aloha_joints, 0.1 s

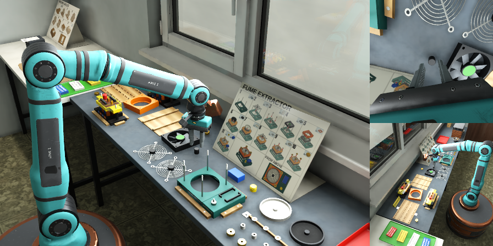R joints -4 1 114 0 64 -42, 635 40 51, 0 0 -100, -72 69 0, 33. Base. Camera 180 -1197 894, 27 83 -49, 95 -32 -2
[-0.069, 0.022, 1.996, 0.001, 1.117, -0.735, 0.30, 0.000, 0.000, 0.000]

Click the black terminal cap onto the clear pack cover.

[-0.070, 0.025, 2.000, 0.001, 1.110, -0.734, 0.30, 0.000, 0.000, 0.000]
